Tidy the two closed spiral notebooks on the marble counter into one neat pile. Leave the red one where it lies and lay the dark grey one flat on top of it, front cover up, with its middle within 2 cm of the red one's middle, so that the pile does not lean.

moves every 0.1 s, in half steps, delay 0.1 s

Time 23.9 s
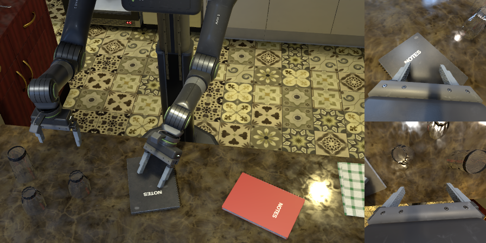C547 R400764478500600500401500514110e402734546 L472789462456575451426500567076e519759560

L576536566507528493500
L581536562508528491500
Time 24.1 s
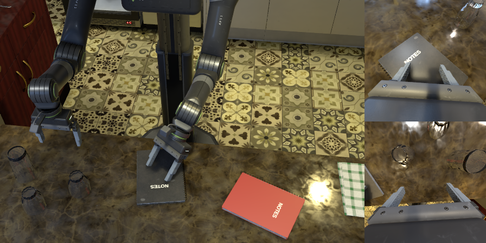C547 R400764478500600500401500514110e402734546 L478789468451575455432500574076e526761564

L584536557506528490500
L589534553505528492500
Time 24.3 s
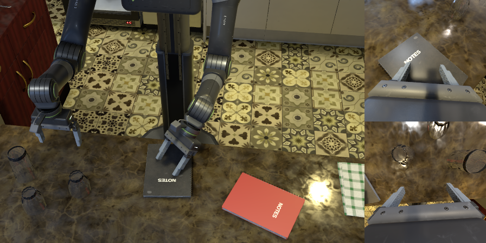C547 R400764478500600500401500514110e402734546 L486789474447575460440500580076e534763566

L591534550506528490500
L592534545505526489500
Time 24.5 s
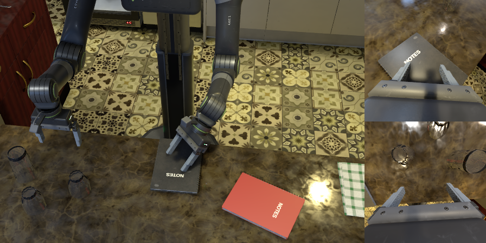C547 R400764478500600500401500514110e402734546 L494789478443574465448500585076e543764567

L584532538504522490500
L577532531504520490500
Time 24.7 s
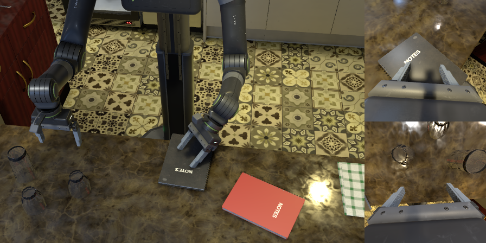C547 R400764478500600500401500514110e403734546 L501789482440575471456500590076e551763568

L559530523504514490500
L542528516504508490500
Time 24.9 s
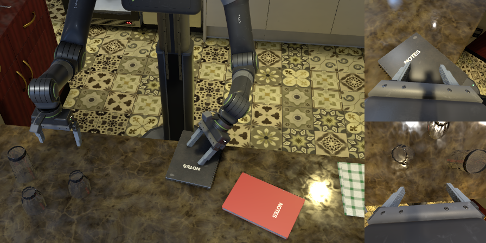C547 R401764478500600500401500514110e402734546 L507789484439575474462500592076e556762569

L528528512
L520528510504502490500
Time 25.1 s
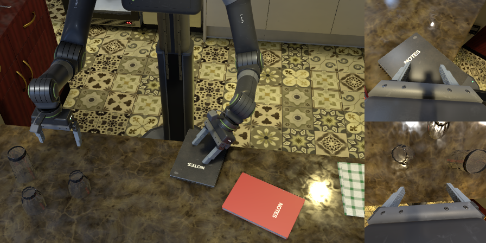C547 R400764478500600500401500514110e402734546 L509789485438575476463500593076e558762569

hold
hold
